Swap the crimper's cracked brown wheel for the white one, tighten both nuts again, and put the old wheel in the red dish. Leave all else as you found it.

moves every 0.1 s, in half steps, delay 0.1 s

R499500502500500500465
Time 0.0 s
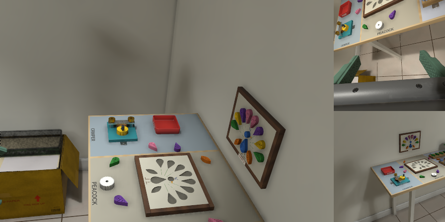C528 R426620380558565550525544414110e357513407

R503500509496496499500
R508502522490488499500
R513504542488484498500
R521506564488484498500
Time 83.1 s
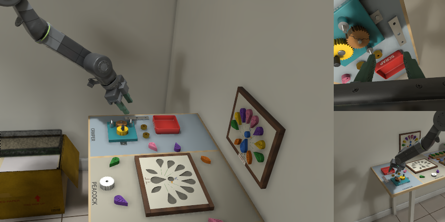C528 R479648523545584530518458589050e391535477

R490498486545582528500
R491498484545582530500
R491498484546580532500
R491498484551578538500
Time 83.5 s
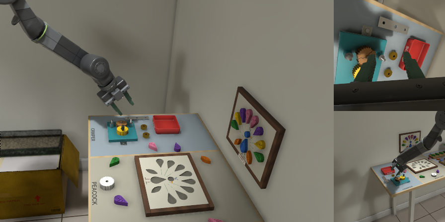C528 R477648520545584530573446543050e390534475

R491498484556576546500
R492500487557572555500
R491504489555566556500
R492514493539544541500
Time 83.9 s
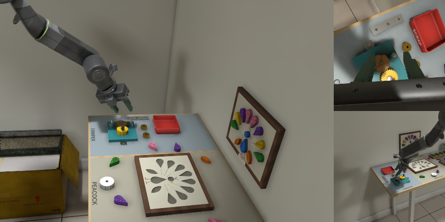C528 R475648517536584541593474473050e393532470

R494522494520522522500
R495516496508508509500
R499504497
hold
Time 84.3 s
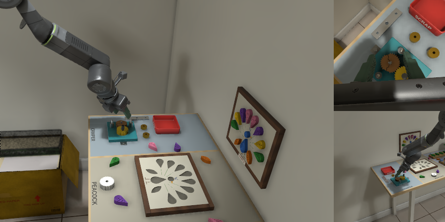C528 R474652516529582550587500450050e397534467

hold
R498512499
R496526499
R498530499
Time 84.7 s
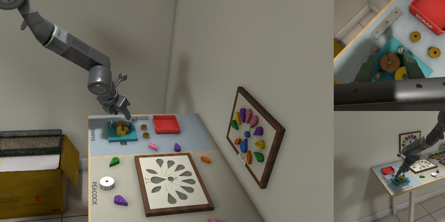C528 R474654516529582550587500450050e398535468

R498526499
R499526497
R499524497
R499512497
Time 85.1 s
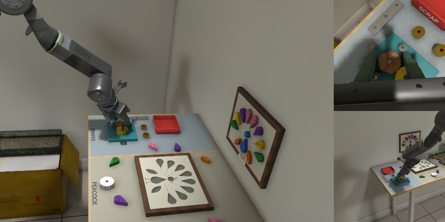C528 R475661516529582550587500450050e401539469

hold
R496498499
R496498499500500500478
hold
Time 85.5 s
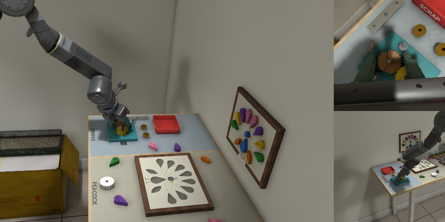C528 R474662516529582550587500450050e402540470

hold
hold
hold
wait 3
R498482499
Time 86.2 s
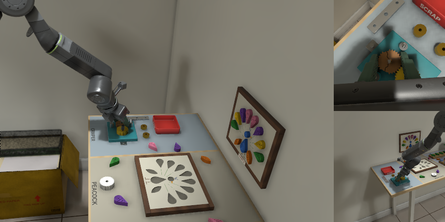C528 R474662516528582550587500450041e402540470

R498466499
R499460497
R503458499
R518448502
